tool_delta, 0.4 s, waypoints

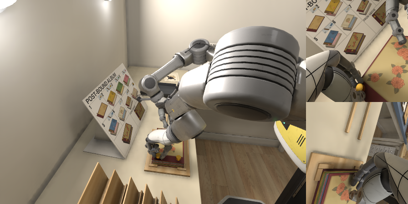R 99 546 667, 17 64 -75, 77 39 50, 8, tips 17 38 135, 25 63 135, 7 63 135, -11 44 71. L 40 550 516, -1 100 -1, 86 0 -52, 14, tips 16 -34 134, 25 -64 135, 7 -63 135, -11 -46 60. Base. Camera 1411, 2 52 86, 100 -4 0

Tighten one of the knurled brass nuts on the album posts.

R502502502500500500505t500500500i503510503m500500501r500500501 L500499500500501499505t500503500i500497500m500497500r500501501 B500500500
